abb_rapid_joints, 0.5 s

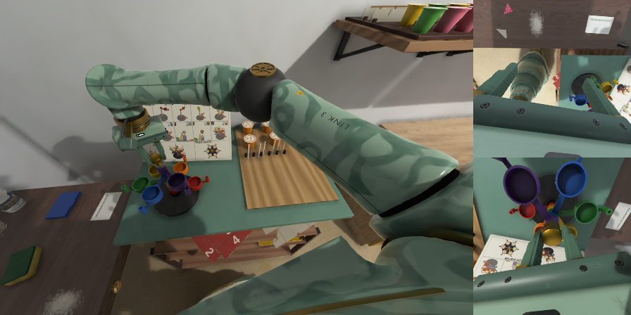R joints 100 -9 -97 56 131 -105 90, 504 85 224, 0 0 -100, -13 99 0, 31. L joints 112 78 -83 116 -130 141 -131, 361 387 346, 0 0 -100, 89 -45 0, 110. Torso joints 382. Base. Camera 124 -28 577, 62 -24 -75, -36 -93 0
T_ROB_R: MoveAbsJ [100.1,-9.5,-96.9,55.6,131.4,-104.7,90.2], vmax, fine, tool0;
T_ROB_R: g_MoveTo 31.1;
T_ROB_L: MoveAbsJ [112.2,78.4,-83.2,116.5,-130.1,140.6,-130.7], vmax, fine, tool0;
T_ROB_L: g_MoveTo 110.0;
Set_torso [382.1];
Set_base [0.0,0.0,0.0];

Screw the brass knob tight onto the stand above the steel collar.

T_ROB_R: MoveAbsJ [103.1,-9.9,-102.4,55.6,135.4,-100.4,121.5], vmax, fine, tool0;
T_ROB_R: g_MoveTo 22.3;
T_ROB_L: MoveAbsJ [112.3,78.3,-83.2,116.5,-130.1,140.6,-130.6], vmax, fine, tool0;
Set_base [0.0,-0.1,0.0];
